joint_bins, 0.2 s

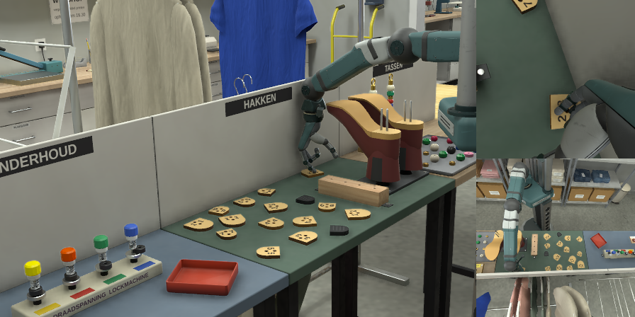R joints -50 83 38 59 -32, 469 478 846, -9 -59 -80, 12 79 -60, 47, tips 15 4 124, 15 89 126, 6 43 74. Torso joints 738. Base. Camera -1530 538 1440, 96 10 -28, 9 -99 -4

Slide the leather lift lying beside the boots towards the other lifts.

126 127 130 126 120 131 128 128 128 128 128 128 128 128 128 128 128 128 128
